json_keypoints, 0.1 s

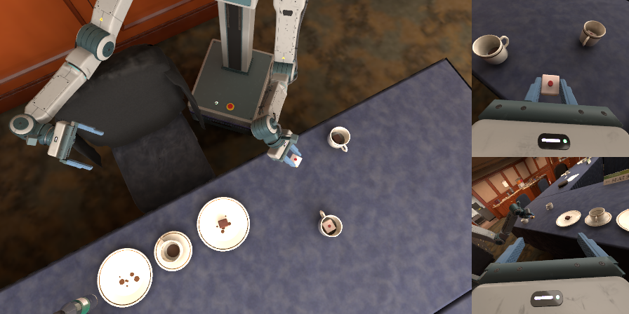R 791 -214 1022, 0 97 -26, 93 -10 -36, 110. L 581 438 859, 15 69 -71, 98 -21 0, 36. Camera 909 311 1929, -24 -8 -97, -29 96 -1
{"right": {"points": [791.2, -330.3, 1053.3, 730.6, -208.3, 1045.0, 851.4, -220.6, 998.7]}, "left": {"points": [563.0, 355.0, 943.9, 608.7, 431.6, 858.8, 553.6, 443.7, 858.8]}}

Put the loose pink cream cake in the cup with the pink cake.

{"right": {"points": [791.4, -330.3, 1053.1, 730.8, -208.3, 1044.9, 851.6, -220.7, 998.5]}, "left": {"points": [576.5, 380.5, 962.5, 630.2, 451.7, 877.5, 577.3, 469.6, 877.5]}}
